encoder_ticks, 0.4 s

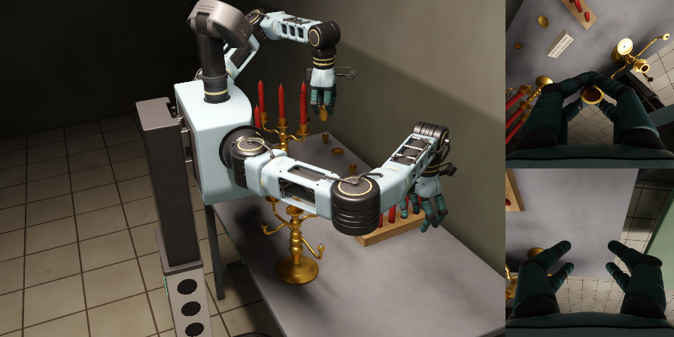R joints 92 68 -89 104 92 -93 118, 464 -324 1059, 0 1 -100, 15 -99 -1, 50, tips 19 -33 131, 19 33 131, -19 33 131, -19 -33 131. L joints 124 32 -95 108 121 -93 128, 378 65 1209, 0 0 -100, -62 -79 0, 0, tips 20 3 130, 19 -4 130, -19 -5 130, -19 10 130. Torso joints 772. Base. Camera -186 -1228 1828, 22 84 -50, 95 -29 -7
3097,2817,1038,3231,3092,990,3389,50,19,-33,131,19,33,131,-19,33,131,-19,-33,131,3462,2409,963,3274,3430,985,3499,0,20,3,130,19,-4,130,-19,-5,130,-19,10,130,772,0,0,2048

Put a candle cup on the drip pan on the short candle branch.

3098,2813,1038,3233,3091,988,3395,51,19,-33,131,19,34,131,-19,33,131,-19,-33,131,3462,2416,963,3278,3429,985,3497,0,19,-3,127,19,7,125,-19,6,125,-19,-3,125,772,-2,-29,2048
